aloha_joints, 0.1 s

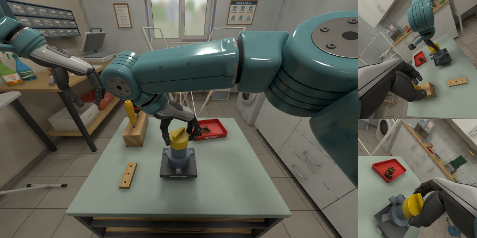R joints 130 -8 -104 77 105 -114 153, 480 -2 1018, 1 0 -100, 24 -97 0, 50, tips 5 11 123, 27 74 125, 8 78 126. L joints 137 56 -99 89 127 -77 -30, 517 251 1122, 0 0 -100, -42 91 0, 25, tips 15 -27 125, 24 -67 125, 6 -66 125. Torso joints 214. Base. Head 0 35. Camera 198 0 1284, 82 0 -58, 0 -100 0
[2.384, 0.982, -1.730, 1.551, 2.221, -1.350, -0.515, 0.26, 0.015, -0.027, 0.125, 0.024, -0.067, 0.125, 0.006, -0.066, 0.125, 2.271, -0.141, -1.810, 1.338, 1.826, -1.996, 2.663, 0.52, 0.005, 0.011, 0.123, 0.027, 0.074, 0.125, 0.008, 0.078, 0.126, 0.214, 0.000, 0.000, 0.000, -0.001, 0.612]

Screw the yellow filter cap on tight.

[2.386, 0.985, -1.729, 1.557, 2.220, -1.350, -0.512, 0.26, 0.015, -0.027, 0.125, 0.024, -0.066, 0.126, 0.006, -0.066, 0.125, 2.269, -0.144, -1.807, 1.330, 1.851, -2.009, 2.693, 0.36, 0.020, 0.036, 0.120, 0.023, 0.061, 0.122, 0.006, 0.063, 0.121, 0.214, 0.000, 0.000, 0.000, -0.001, 0.612]
